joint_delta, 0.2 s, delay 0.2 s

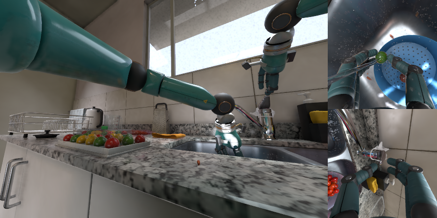R joints 137 59 -81 90 62 -73 67, 717 -111 373, 82 0 -57, 57 -1 82, 21, tips 0 -20 145, 12 19 147, -12 19 147. L joints 128 43 -100 85 -102 58 -62, 663 31 89, 46 -7 -89, -67 -68 -30, 21, tips 0 19 145, 12 -19 146, -12 -20 147. Torso joints 349. Base. Head 29 -9. Camera 165 41 227, 86 48 15, 49 -87 0

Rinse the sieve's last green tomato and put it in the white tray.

R500500500500500500500501t500500500i500500500m500500500 L536589511601514530503485t500496499i500502499m500504499
